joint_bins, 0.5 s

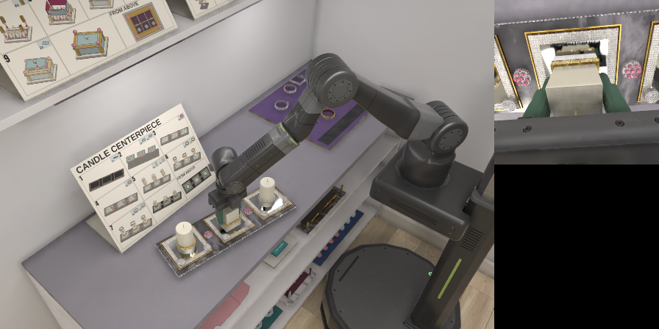R joints -56 65 63 0 52 69, 463 481 56, 0 0 -100, -23 -97 0, 53. Torso joints 537. Base. Camera -153 1124 1107, 47 -56 -68, -77 -64 -1

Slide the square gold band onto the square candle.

128 128 128 128 128 128 153 128 128 128 128
